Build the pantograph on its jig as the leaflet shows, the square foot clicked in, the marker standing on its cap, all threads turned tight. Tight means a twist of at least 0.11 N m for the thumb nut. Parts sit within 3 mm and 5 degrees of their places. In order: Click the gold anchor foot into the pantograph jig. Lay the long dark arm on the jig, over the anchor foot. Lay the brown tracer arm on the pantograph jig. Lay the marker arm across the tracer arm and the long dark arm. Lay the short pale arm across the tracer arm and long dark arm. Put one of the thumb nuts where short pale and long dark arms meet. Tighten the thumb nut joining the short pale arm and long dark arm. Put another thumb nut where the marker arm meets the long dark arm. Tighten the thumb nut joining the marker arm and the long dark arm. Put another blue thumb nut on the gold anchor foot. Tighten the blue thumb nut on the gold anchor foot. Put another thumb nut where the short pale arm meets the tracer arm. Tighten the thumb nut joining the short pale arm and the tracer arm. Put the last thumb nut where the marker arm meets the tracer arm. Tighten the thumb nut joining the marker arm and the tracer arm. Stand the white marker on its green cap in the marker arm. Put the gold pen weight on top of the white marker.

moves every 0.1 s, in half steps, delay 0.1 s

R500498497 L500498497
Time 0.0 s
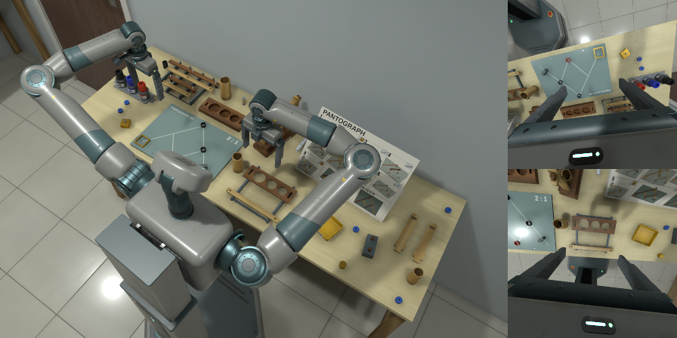C556 R506812471500600500579500438128e575756423 L395809547500600500421500562128e328749496

hold
L498498496
L495498496500498500500
L494498495
L491500495500496500500
L488500495501494498500
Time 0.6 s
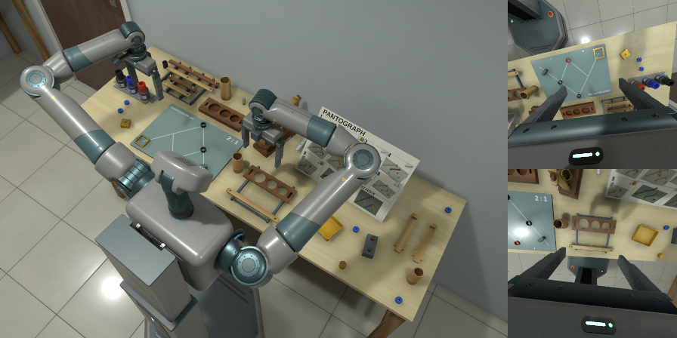C556 R505812471500600500579500438128e575756423 L395809547500600500421500561128e327750495

L484502497501492498500
L480502496501492498500e488508490
L478504494498490499500
L477504493498490499500
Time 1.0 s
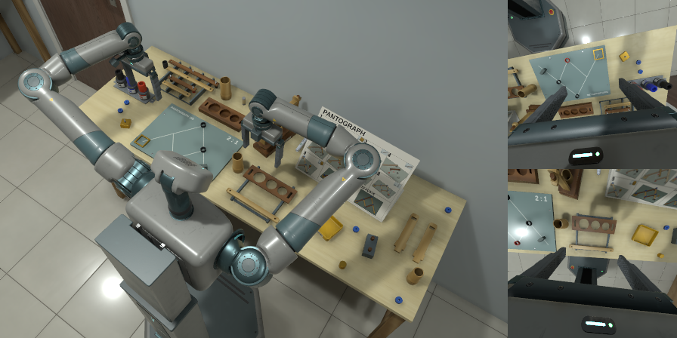C556 R505812471500600500579500438128e575756423 L392810547501600500418501557128e325752494

L475506492498488499500
L472508492500488497500
L472510492500486497500
L472512492500486497500
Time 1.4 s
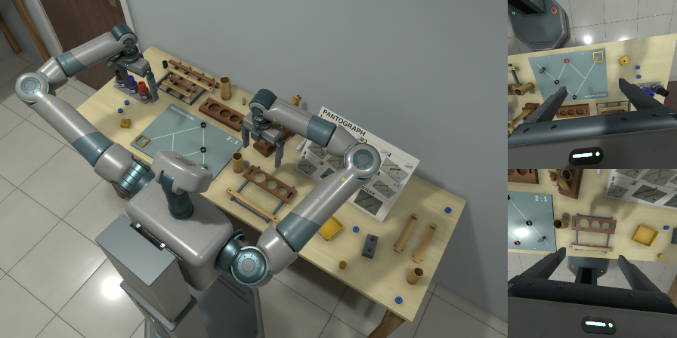C556 R506812471500600500579500438128e575756423 L388812546503600500415503552128e321755492

L474514491498486499500e481530491
L474516491497486497500e481532491
L475518489497486497500e480538493
L477520490497484497500e480540493
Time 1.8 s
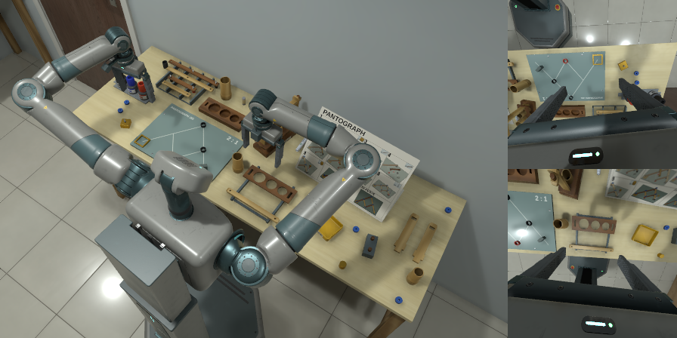C556 R506812471500600500579500438128e575756423 L384814545504600499411505545128e318760489

L478522489497484497500e481542494
L482524490495486496500e484542497
L485524490495486496500e484544497
L488526490495486496500e487550502
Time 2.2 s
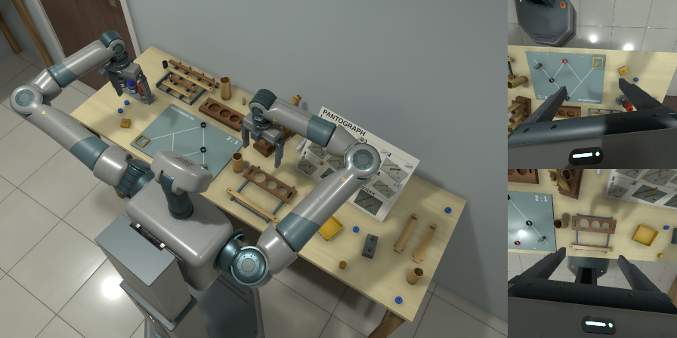C556 R505812471500600500579500438128e575756423 L381818544507600497408508537128e315766488

L491526489495486496500e489550504
L495528490495488496500e492550506
L498526493497488497500e495548509
L502526494497490497500e496548510
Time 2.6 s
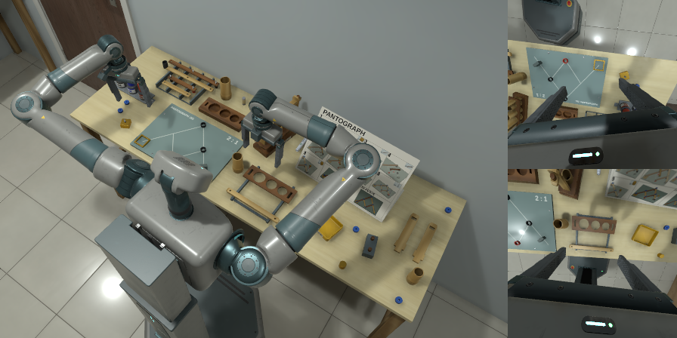C556 R505812471500600500579500438128e575756423 L379823543510599495405511530128e313773488

L508526494497490497500e501552517
L511524494496490499500e503550518
L512522495496492499500e506548521
L517520496496492499500e507538519
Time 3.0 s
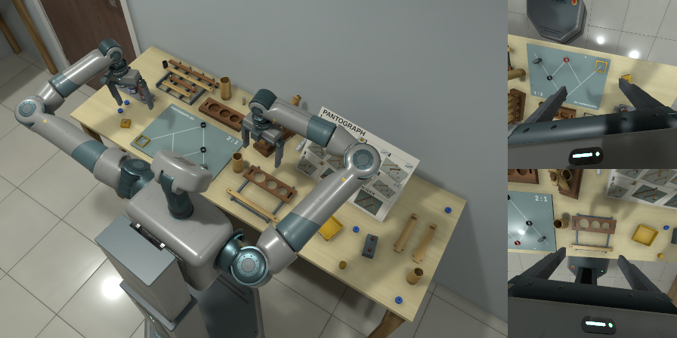C556 R505812471500600500579500438128e575756423 L381827542511599494404512525128e313780490

L518518497496492499500e510534522
L521518497497494500500e512532523
L521514500499494502500e513536527
L523512501499494502500e516530527
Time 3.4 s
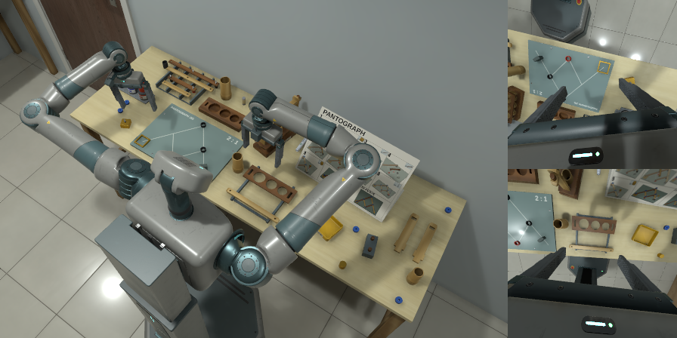C556 R506812471500600500579500438128e575756423 L383830542512599492403513521128e314786493

L523508501e516526530
L523506501500496503500e516520527
L524504503500496503500e516516527
L523502501502496504500e517510526
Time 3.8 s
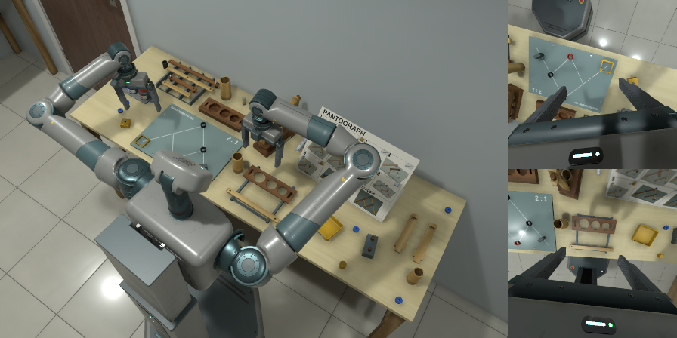C556 R505812471500600500579500438128e575756423 L387832543511599492402512518128e317789497

L521500503502496504500e518508529
L521496503502496504500e519506527
L520494504503496505500e519504524
L520492504503496505500e517500523
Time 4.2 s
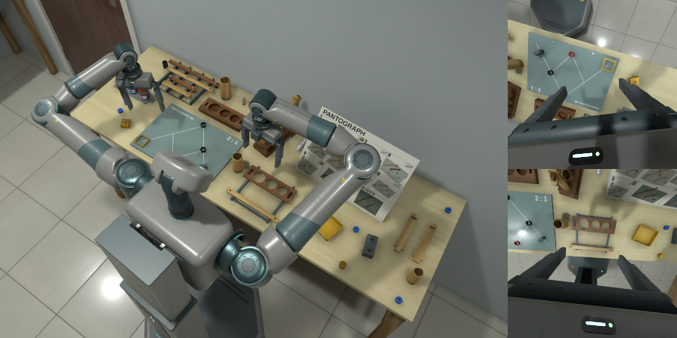C556 R506812471500600500579500438128e575756423 L390832544509599493402510516128e320790500

L517492504503496505500e517498523
L516490503503496505500
L513490503503498505500
L513488503503498505500
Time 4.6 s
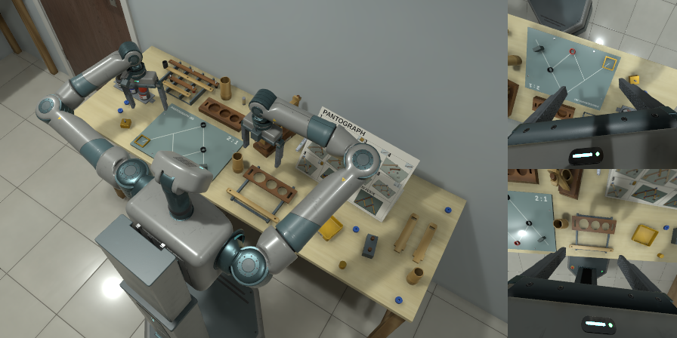C556 R505812471500600500579500438128e575756423 L393831545506600495401506514128e322790503

L510488504505498504500
L509488505505496504500
L507488504505496504500
L506488502503496505500e512492513
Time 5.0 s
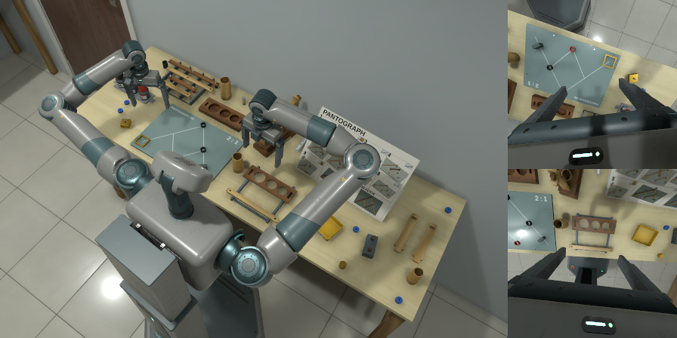C556 R505812471500600500579500438128e575756423 L394830546503600497401504513128e324790505

L506488502503498505500e512492510
L504490501e511494509
L504492501503498503500e509496508
L503492500503498503500e508498507
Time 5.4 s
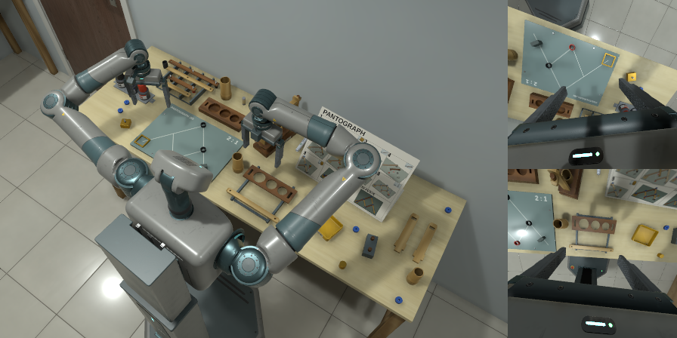C556 R506812471500600500579500438128e575756423 L395828547501600499401501512128e325789507

Le506498505
L501494498e505498504
Le505498504
hold
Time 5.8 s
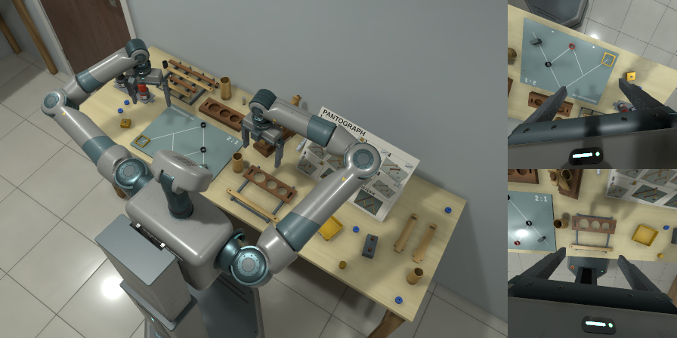C556 R506812471500600500579500438128e575756423 L395828547500600500401500511128e326788507

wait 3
L501496496
L501494493
hold
hold
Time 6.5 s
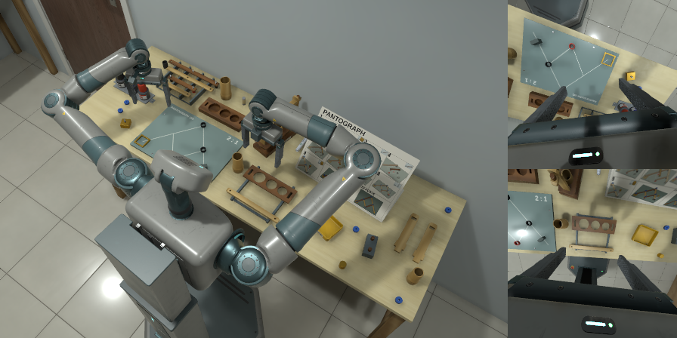C556 R506812471500600500579500438128e575756423 L396827547500600500401500511128e326788507

hold
R505500494 L497500500500500500460
R530506481500504500500 L481516516500500500460
R562512461500508500500 L461536535500500500460
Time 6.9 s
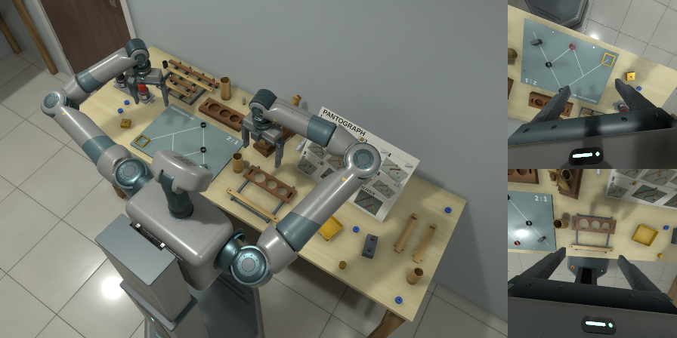C556 R506812470500600500578500438128e576756423 L395828547500600500401500511088e326788507

R598520439500514500500 L440558557502500501470
R621526422500518500500e588536386 L426574573
R634532410500520500500e590538366 L415584583
R636532404500520500500e584540354 L411586584
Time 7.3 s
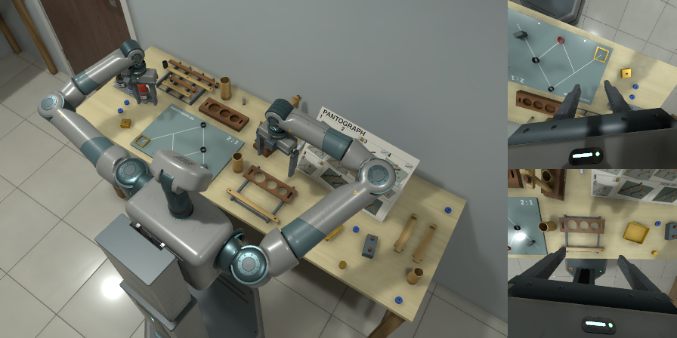C556 R523816460500600500573500431128e588761407 L385839558500600499401500511058e323790504

R633532398500520500500e575544346 L419574575
R631532394500520500500e565548339 L435558560
R628534389498522499500e555548333 L460536537
R626534385498522499500e542548330
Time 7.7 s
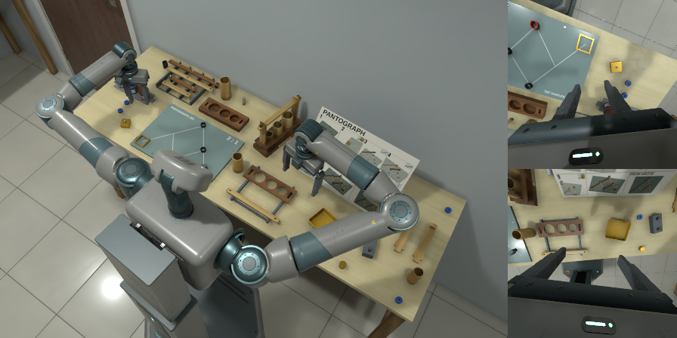C556 R544821444499600501565501424128e600768381 L374849569500600499401500511058e321791502

R621534382498522499500e530548325
R618534380498522499500e518552323
R613534376498520499500e504550324 L498498499
R610532373498520499500e491546321
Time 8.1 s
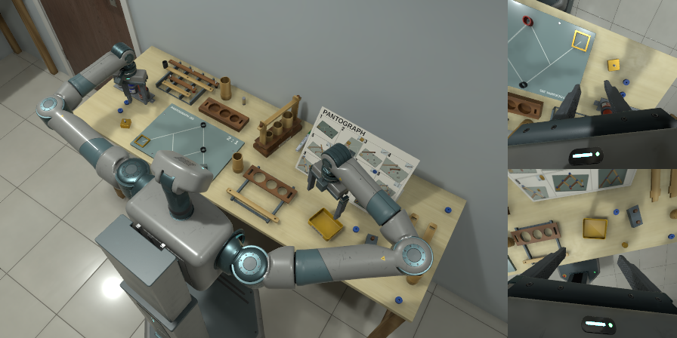C556 R563827425499600500555501417128e603776352 L373850569500600500401500511058e321791502

R605532369498520499500
R601532365498522499500
R598532363498522499500
R591532364500520500500
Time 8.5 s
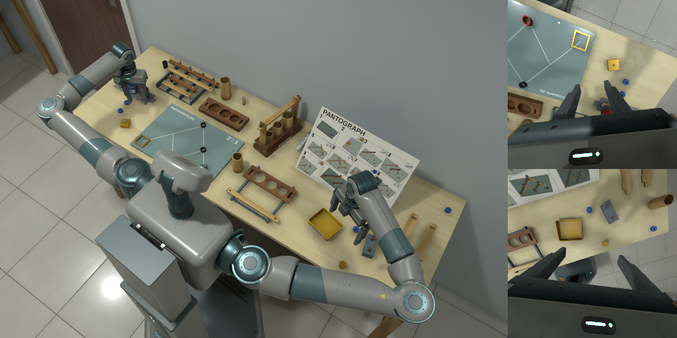C556 R579832405499600500545500411128e599783324 L373850570500600500401500511058e321791502

R577528381501518498500
R558522402500514497500
R537512436
R519506466498504499500
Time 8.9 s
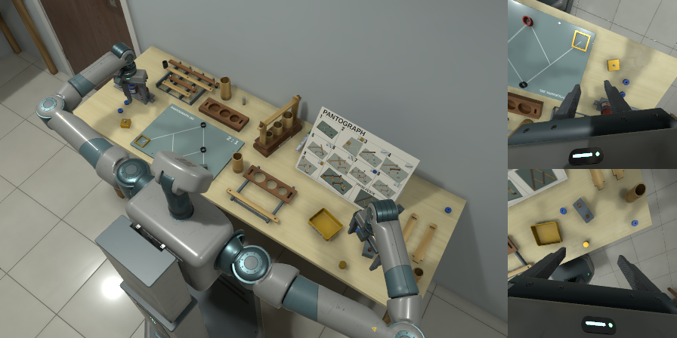C556 R589836388500600501538501407128e590788305 L373850569500600500401500511058e321791502

hold
hold
hold
R498498499
hold
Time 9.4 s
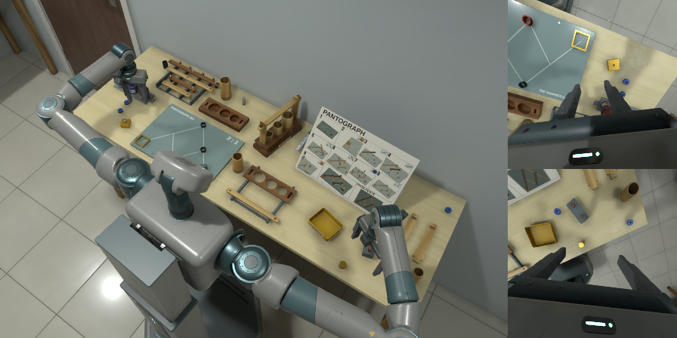C556 R590836387500600500537500407128e590788304 L373850570500600500401500511058e322791503

hold
R498496499 L500498500
hold
hold
hold
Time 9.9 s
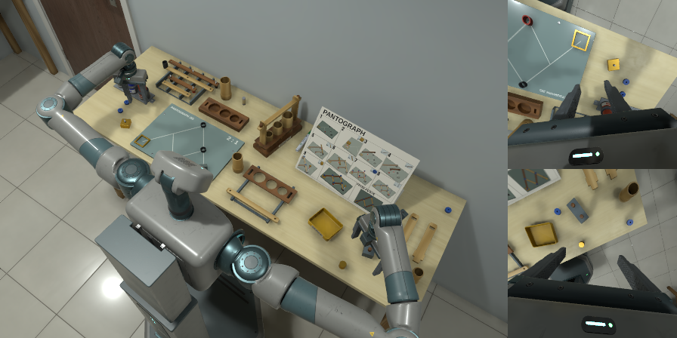C556 R590836387500600500537500407128e590788304 L373850570500600500401500511058e322791503

hold
B497503500
B487511500
B475522500
B466529500
